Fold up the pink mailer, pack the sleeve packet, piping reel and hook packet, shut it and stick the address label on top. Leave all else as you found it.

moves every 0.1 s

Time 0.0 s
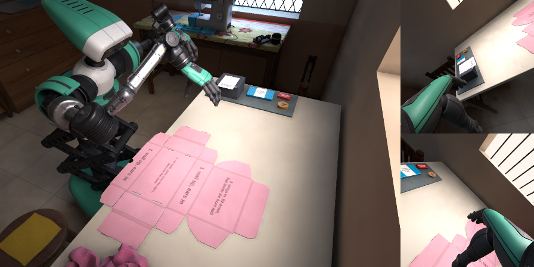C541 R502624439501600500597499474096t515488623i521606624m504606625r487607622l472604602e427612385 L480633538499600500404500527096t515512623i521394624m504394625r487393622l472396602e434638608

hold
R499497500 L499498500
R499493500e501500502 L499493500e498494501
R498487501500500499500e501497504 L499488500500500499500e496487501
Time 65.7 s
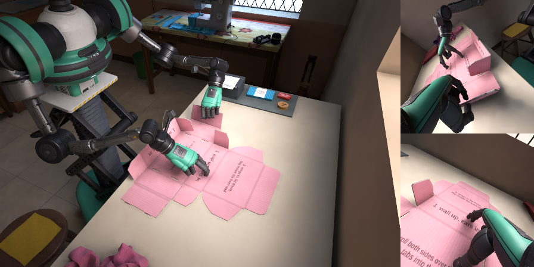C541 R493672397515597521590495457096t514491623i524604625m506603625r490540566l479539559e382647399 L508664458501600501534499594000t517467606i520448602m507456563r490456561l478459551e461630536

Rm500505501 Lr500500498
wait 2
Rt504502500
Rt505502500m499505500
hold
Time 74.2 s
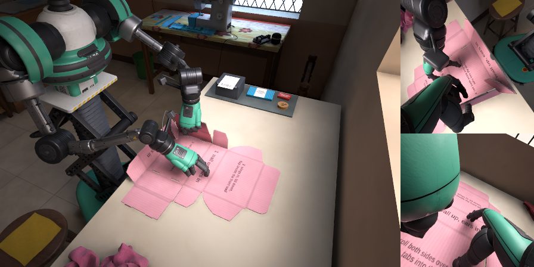C541 R494672396516597521590495457096t515490623i524604625m507604626r490540566l479539559e382647398 L492652431520582553527443578005t517469608i518440608m507458571r490458564l479460556e471615501

Rt505503501 L503507503499498502500t501501499i499497500r500503504l500500503
L506503508494499504500t501502499i499497499r500502503
L509498514488499506500t501501498l500500503
Rm498497501 L510494516484499506500t501504499i500495500l500501502
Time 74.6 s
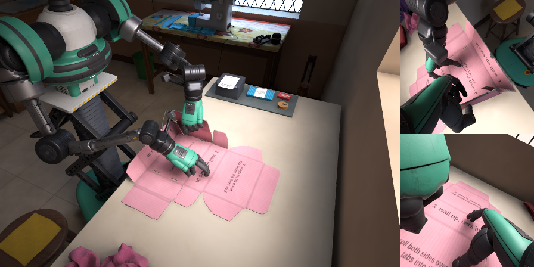C541 R494672396515597521590495458096t515490623i524604625m507603625r490540566l479539559e382647398 L493651433516587546528451582010t517472607i518436607m507457574r490460567l479460559e471617507

L510492516484499506500t501503498i500497500
Rm498498501 L509489515485497505500t500507498i499494500
L509487514485495505500t499504499i499497500
Rt506503501 L509486514486494504500t498508499i499493500r500500499
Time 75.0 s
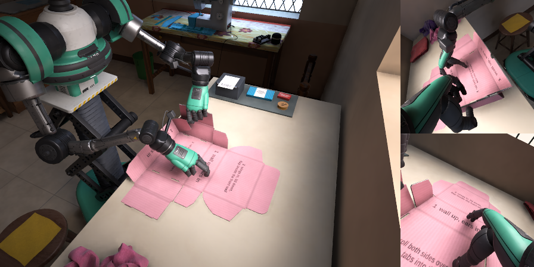C541 R494672396515597521590495458096t515490623i524604625m507604625r490540566l479539559e382647398 L496647439508596525528474592019t518478605i517430608m507457574r490461568l479461560e470621520

L509486513487494504500t499504501
Rm498498502 L506492508t499502501r500499499
L504498502498499501500t500500501r500499499
Rt503504501 L502501499
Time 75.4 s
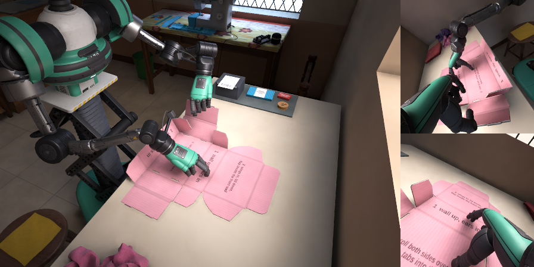C541 R494672396516597521590495457096t517490623i524604625m506604625r490540566l479539559e382647398 L498642443504599514523486596025t516481606i516425608m507457574r490460567l479461560e469623526

hold
Rm498499502
Rt502503501
hold
Rt501503500 Lt500501503i500497505m499500504
Lt502508512i501488514m499496521
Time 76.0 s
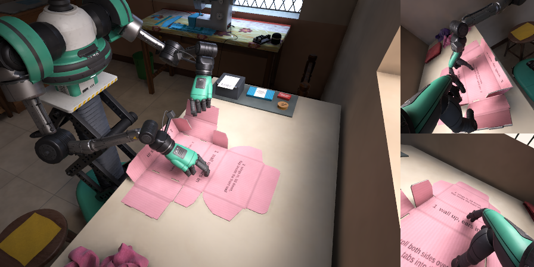C541 R494672396516596521590494457096t517490623i524604625m506604626r490540566l479539559e381647399 L498643443504599514523486596026t517481607i516424609m506457575r490460567l479461560e469623526

Rt501504501m498500501 Lt501519516i501477516m498475542
Lt497527512i504475510m499451544
Rt500504501 Lt497522504i505487503m499444527
Lt499511500i506497501m502466509
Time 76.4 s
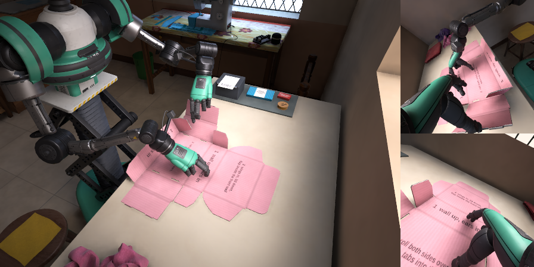C541 R494672396516596521590494457096t517490623i524604625m506604626r490540566l479539559e381647399 L498643443504599514523486596089t515508624i520397625m504412625r490460567l479461560e469623526

Lt500504499i504497499m502482500
Li502497499
Rt500504501
hold
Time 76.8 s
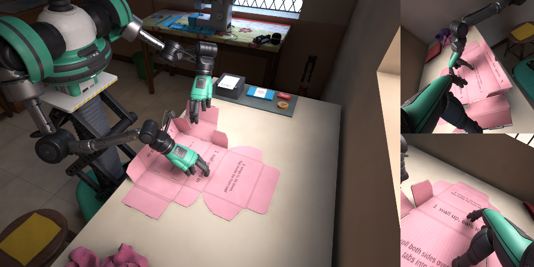C541 R494672396516596521590494457096t516490623i524604625m506604625r490540566l479539559e381647399 L498643443504599514523486596096t515512623i524394624m506394625r490460567l479461560e469623526

Rt499505501
Rm499500500
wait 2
Rm499500501
Rt499504501
Rt498504501m499500502
hold
Rm500500502
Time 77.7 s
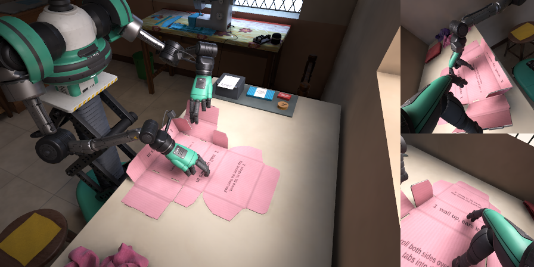C541 R494672396516596521590495457096t516491623i524604625m506604625r490540566l479539559e382647399 L498643443504599514523486596096t515512623i524394624m506394625r490460567l479461560e469623526

hold
hold
R498502501501497502500 L503501494498492501500t500498501i500502501m500502500
R496488499501495502500t497505501i500499500m499498501 L504500489496485502500t500499501
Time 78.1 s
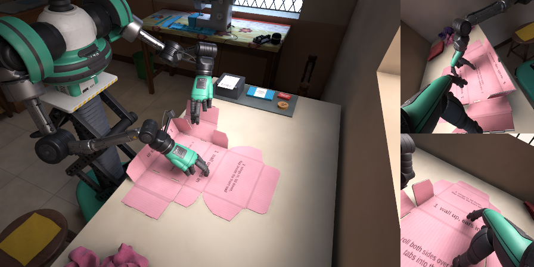C541 R493671397514597521591496459096t515494624i524604625m506606626r490540566l479539559e381647398 L498643441502599512516488598096t515511623i524395624m506395625r490460567l479461560e469623526

R493470498501495502500t498500500i500500501m500497501 L504499487495482503500
R485458497500495502500t500497500 L502497487495482502500
R471464496499494502500t501496500m501500499 L501497488495482502500
R460473494498493502500i500499501 L501498488495482502500
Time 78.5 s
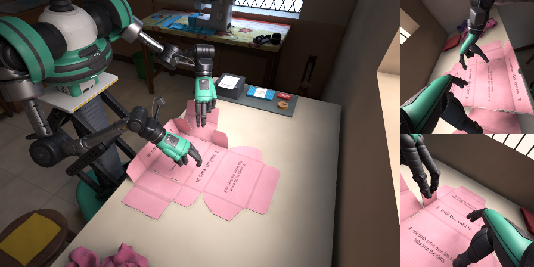C541 R484657395510597521594498466096t514491624i524604625m506603626r490540566l479539559e380645393 L499642435495600505489495599096t515511623i524396625m506396625r490460567l479461560e467626525

R455478492497492503500t501500500m500500499 L501498488496482502500
R455479492497491503500 L501498488496482502500
R455483493499489503500 L502499488495482502500
R456488493500487503500t500499500i500501500m500501500 L502498488495482502500
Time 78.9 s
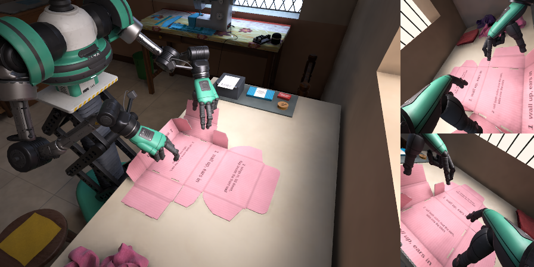C541 R465649392504598519598500479096t515491624i524603625m506603625r490540566l479539559e367644387 L500641430491600496463500593096t515511623i524396625m506396625r490460567l479461560e464629524

R458494493502485503500 L502498489496482502500
R460498493504483502500t500499500i500501500m500501500 L501500489496482502500
R460500492506482502500m500501500 L501502489495482501500
R460501492506483502500t500499499i500502499m500502500e471495499 L501504489495482501500
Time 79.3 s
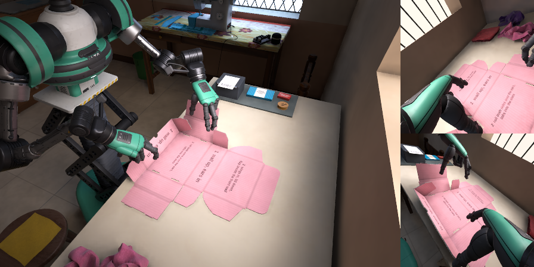C541 R448648389497597524600503504096t515490624i524604625m506604625r490540566l479539559e353641383 L500641425490599487440505580096t515511623i524396625m506396625r490460567l479461560e461632521

R461501493505483502500e474495502 L502511487496482503500
R461501493505482501500t500498500e476494502 L504518484496482504500
R461501492505482501500i500501500m500501500 L505526484496482504500
R463502493505484502500i500501500 L504533486497483504500
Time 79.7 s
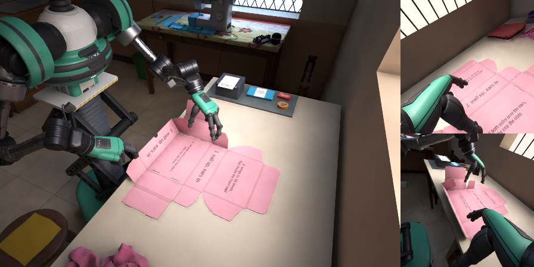C541 R431648387489595529596503528096t515488623i524606624m506606625r490540566l479539559e343638384 L502650418489597479420504560096t515511623i524396625m506396625r490460567l479461560e457636516

R476500496503490502500 L502541490498489502500
R491500499 L501548495
L500545499499499500500
L500537500
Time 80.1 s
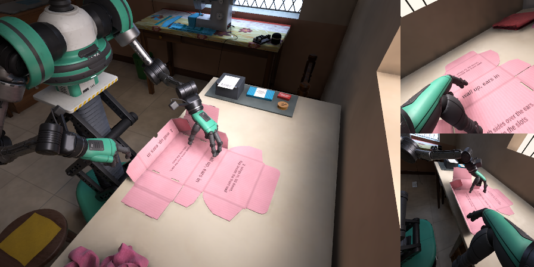C541 R427648386486594530594503534096t515488623i524606624m506606625r490540566l479539559e340637384 L503668415488596476416503554096t515511623i524396625m506396625r490460567l479461560e450640515

L500528500
L499521500
L499514501
Lm500498501
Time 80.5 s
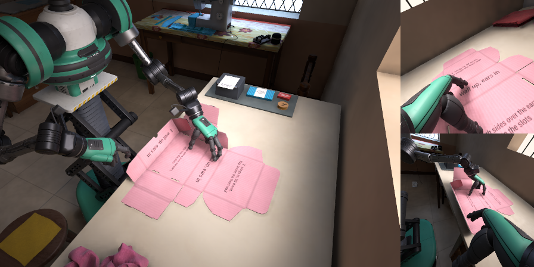C541 R426648386486595529594503534096t515488623i524606624m506606625r490540566l479539559e340637384 L503672415489596475416505554096t516511623i524396625m507397625r490460567l479461560e449641515

R502501499501499500500
Lt499499501m499498501
R501500499500500500500 L498514501m499497501
R501500499 Lt498498500
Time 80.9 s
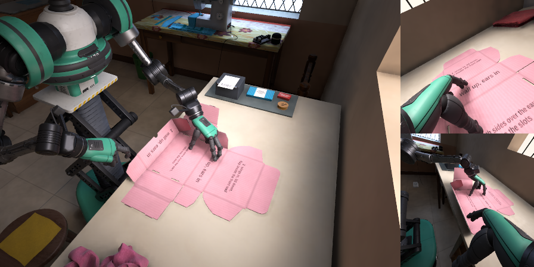C541 R426648386486594530594503535096t515488623i524606624m506606625r490540566l479539559e340637384 L503672415490596475416505554096t516511623i524396625m507397625r490460567l479461560e449641515

Lm499496501
hold
hold
Lt498498501m499496501
hold
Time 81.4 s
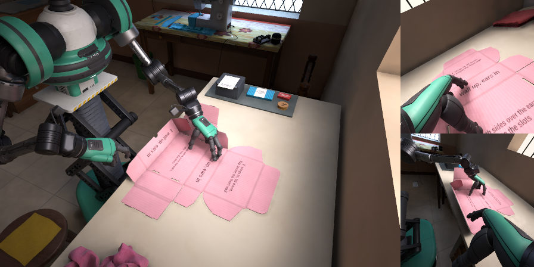C541 R426648386486594530594503535096t515488623i524606624m506606625r490540566l479539559e340637384 L503672415490596475416505554096t515511623i524396625m507397625r490460567l479461560e449641515

Lt498497500m499495500
hold
Lt498497500m499495500
Lt498495500
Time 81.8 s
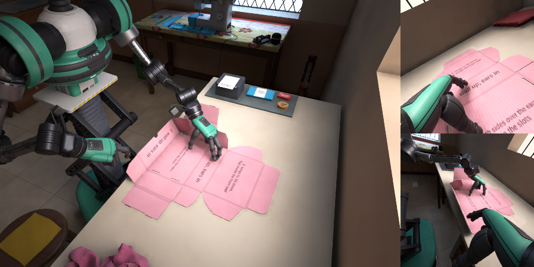C541 R426648386486594530594503535096t515488623i524606624m506606625r490540566l479539559e340637384 L503672415490596475416505554096t515511623i524396625m506396625r490460567l479461560e449641515

Lt499495501
hold
hold
hold
Lt498495501
hold
Lm498496500
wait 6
Lm499496501
Lt499495501
hold
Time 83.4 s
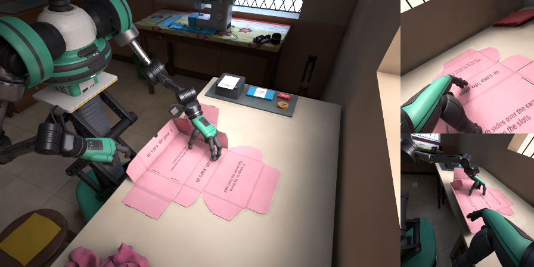C541 R426648386486594530594503535096t515488623i524606624m506606625r490540566l479539559e340637384 L502672415490596475416505554096t515510623i524396625m506395626r490460567l479461560e449641515

hold
Lm499496500
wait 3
Lm500497500
hold
hold
Lm499497500
hold
hold
R502502499 L500515501m499497500
Re499497502 L500516501e497496502
Re498492504 Le496491502
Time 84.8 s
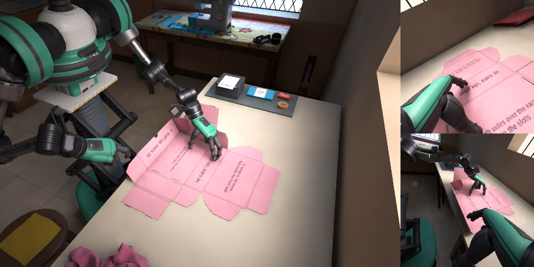C541 R426648386486594530594503535096t515488623i524606624m506606625r490540566l479539559e340637385 L503672415489596476416504554096t515511623i524396625m507395625r490460567l479461560e449640515

Re496487506 Le493486501
Re496485506 Lt498495501e492485500
Re496485506 L499515501e493485499
Re497487505 Le493487499
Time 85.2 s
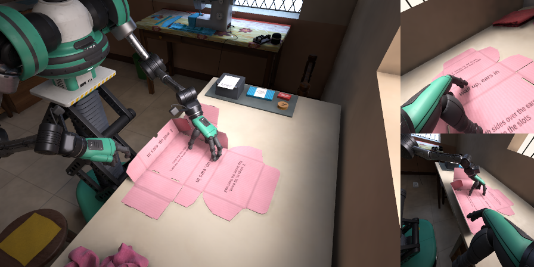C541 R426648386486594530594503535096t515488623i524606624m506606625r490540566l479539559e338631387 L503672415489596476416504554096t515511623i524396625m507395625r490460567l479461560e447633515

R502500499e498490503 L500514501e494491499
Re499495502 Le496496500
hold
R502501499
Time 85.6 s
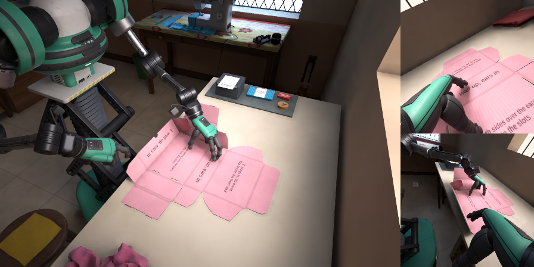C541 R426648386486594530594503535096t515488623i524606624m506606625r490540566l479539559e337628388 L503672415489596476416504554096t515511623i524396625m506396625r490460567l479461560e447630515

hold
hold
Lt498494501m498497501
hold
hold
hold
hold
hold
Lm499497501
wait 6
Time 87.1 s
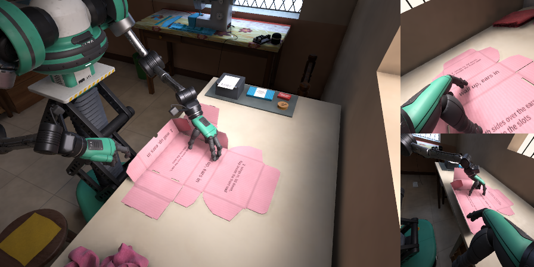C541 R426648386486594530594503535096t515488623i524606624m506606625r490540566l479539559e337628388 L503672415490596475416505554096t515511622i524396625m506396626r490460567l479461560e446631515

R486512506494500497500 Lm499497500
R472524512488500493500
R477532511486501490500 Lm499496500
R492535505487501489500
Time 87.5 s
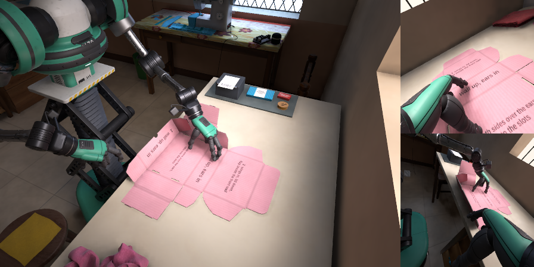C541 R418658390497599514594498534096t515488623i524606624m506606625r490540566l479539559e324626401 L502672415489596475416505554096t515511622i524396625m506395625r490460567l479461560e447631515

R508532498489503489500 Lt497494501
R519525492492506489500t500501501i500499501m500499500
R528517488496509490500e511511517
R532511486499511491500t500502501i500498501m500497500e518515513
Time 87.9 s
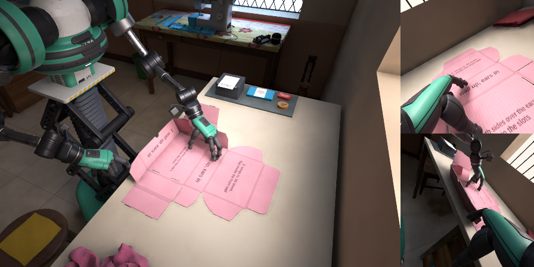C541 R426668386513599503596487525096t515489623i524604625m507605625r490540566l479539559e322628411 L503672415489596475416505554096t515511622i524396625m506395625r490460567l479461560e447631515

R529506490502513494500e518513513
R523503496504514497500t500503501i500497501m500498500e515511515
R517500501506515500500t500504501i500497501e513509516
R512499503507517503500t500503501m499498500e509506512
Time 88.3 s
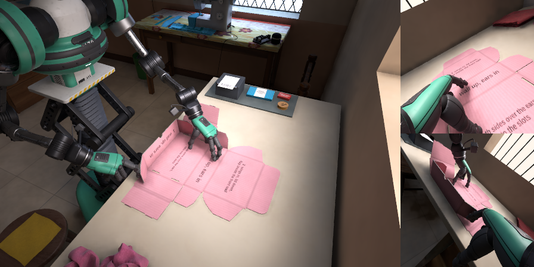C541 R434669385517598506598482503094t515493624i524602626m507601626r490540566l479539559e329633417 L503672415489596475416505554096t515511622i524396625m506395625r490460567l479461560e447631515

R510498504507517504500t500503501e505503506
R510498506507517504500t500508502i500497501m500497500r500500498l500500498e504502503
R511498508506517505500t500518503i499492502m500493500r500500497e506503504
R513497510504517505500t501519502i499491502m500492500r500500497l501500497e509504507
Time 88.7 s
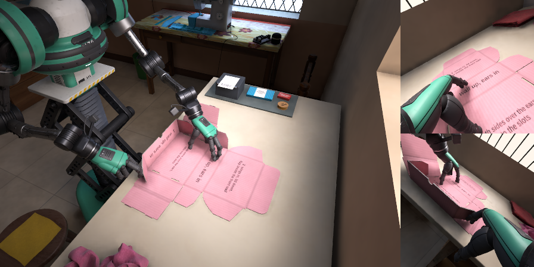C541 R438667388514598512597489476075t515505627i523596627m506594626r490540563l478539558e332634419 L503672415489596475416505554096t515511622i524396625m506395625r490460567l479461560e447631515

R515496512502517505500t501526500i499488502m500489500r500500497l501501497e512505509
R515496513501517506500t501521498i500489500m500491499r500500497e515507509 Lm499498501
R515495513501518506500t501516497i500490499m500492499r500500497l501501498e517507508
R515496513501517505500t499487498i501493496m500493500r500500502l500500502e519507507
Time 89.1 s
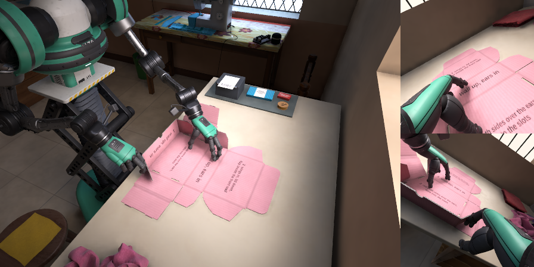C541 R443665394510599511587497451037t516530625i522580627m506583625r490540560l479540555e338637423 L503672415490596475416505554096t515511622i524396625m506395625r490460567l479461560e446631515

R515496513500514505500t499480498i502503496m500501500r500500503e518506502
R514497514499510505500t499487499i502502497m500498500r500499503e517505495
R513498514t500491499i502509498m500505500r500500502l500500502e512503488
R512499514499499502500t500497500i502506500m500501500r500500502e508502482
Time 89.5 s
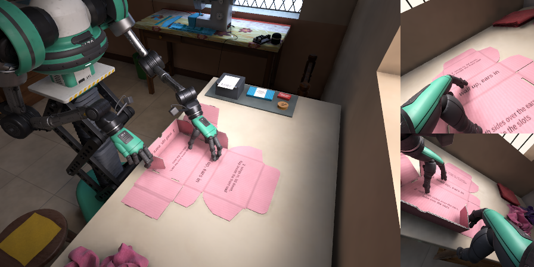C541 R448664400506599509581500441058t515510624i524584623m506584625r490540564l479540558e344639421 L503672415490596475416505554096t515511622i524396625m506396625r490460567l479461560e446631515

R511500515499497502500t500496500i502507500m500504500l500500502e507501480
R510501514499497502500t500502500i501500501m500498500r500501502e508501481
R508501510499496501500i500498501e506501487 Lm499497500
R506502506500496500500t500504500
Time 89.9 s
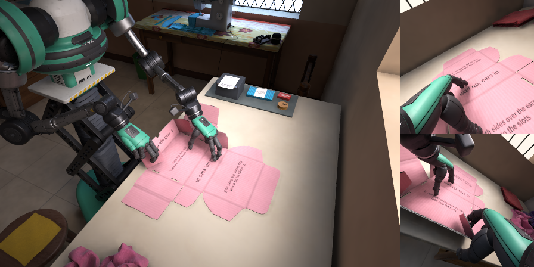C541 R452663405504600507584500445059t515511624i525586625m506583625r490540566l479540559e347640414 L503672415490596475416505554096t515511622i524396625m506395625r490460567l479461560e446631515

R505501504500496500500t500501500i499497501m501500500
R504501503500496501500t500508500i499494501m500497500r500500498l500500499
R504501504501496501500t501519498i499489500m500492499r500500497l500500498
R504502504501497500500t501521497i499489499m500490498r500500497l501500497 Lt498494501m499498500
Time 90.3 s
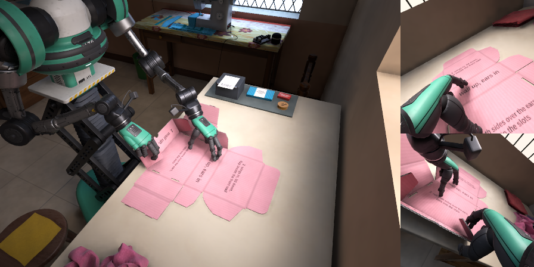C541 R453663407504600508586501450039t516524623i523578625m506577625r490541564l478540558e348640413 L503672415489596475416505554096t515511622i524396625m506395625r490460567l479461560e447631515

R505501504500497500500t502523494i499488498m500489497r500500497
R504501503500496500500t501513496i500493499m500494498r500500497l501501498
R505501502i500494499r500500497l500500498
R505501500t501512496i499486497m500490498r500500497l500500498
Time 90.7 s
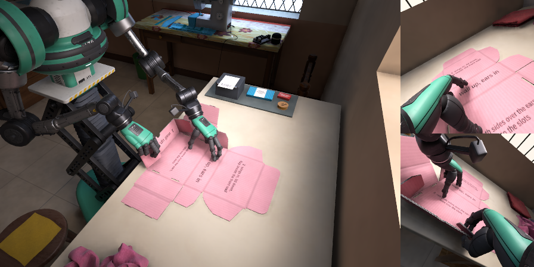C541 R454664409504600508588500453016t516539620i523569624m506569622r490540561l479540555e349640412 L503672415489596476416504554096t515511622i524396625m506395625r490460567l479461560e447631515

R505501500i499486497m499488498r500500497l500500498 Lm499498501
R505501500t501511497i499489498m499490499l500501498
R505501500t501506499i500493499m500495500r500501497l500501498
R505501500t502511496i500492498m500495499l500501498
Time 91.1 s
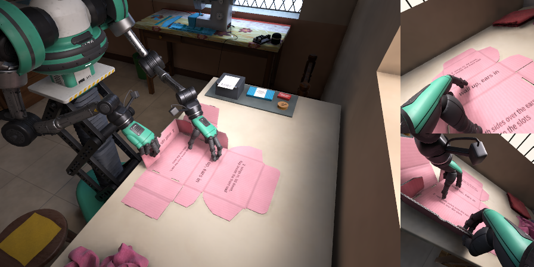C541 R455663408504600508588500453006t515540620i522562624m506560622r490541557l478541552e350640412 L503672415489596476416504554096t515511622i524396625m506395625r490460567l479461560e447631515

R505502501t503513495i500492498m500494498
R506500501t502511496i500494499m500496499
R509490496501497501500t501503499i500498500m500499500
R511478491501495500500t501500500i499500500m500500499r500500501l500500501 Lm499499501
